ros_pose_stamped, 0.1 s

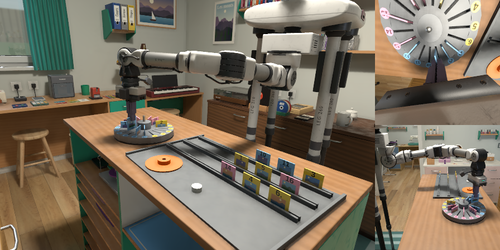R 731 -381 93, 1 0 -100, -17 99 0, 2. Base. Camera 1288 346 336, -74 -60 -29, -63 77 2
pose: {position: {x: 0.7310, y: -0.3815, z: 0.0927}, orientation: {x: -0.085, y: 0.996, z: 0.000, w: 0.004}}
gripper: {position: 0.0018}
base: {forward: 0.0000, left: 0.0000, turn_left: 0.000}

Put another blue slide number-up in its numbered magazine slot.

pose: {position: {x: 0.7310, y: -0.3814, z: 0.0847}, orientation: {x: -0.086, y: 0.996, z: -0.001, w: 0.004}}
gripper: {position: 0.0000}
base: {forward: -0.0001, left: 0.0000, turn_left: 0.000}
